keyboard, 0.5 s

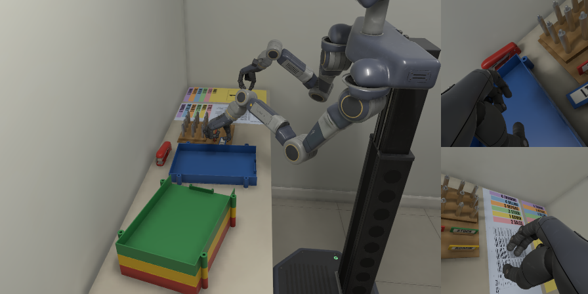R 124 655 1625, -4 100 3, -79 -5 62, 20, tips 15 29 124, 23 65 125, 6 64 126, -10 40 66, -21 39 60. L -12 778 1347, -1 100 -1, 99 1 -15, 27, tips 16 -18 107, 16 -76 107, 6 -44 74, -10 -40 66, -22 -39 60. Base. Camera 868, 0 52 86, 100 0 0

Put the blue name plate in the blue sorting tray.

R> x1 L> d14 f33 w82 e4 l1 x1
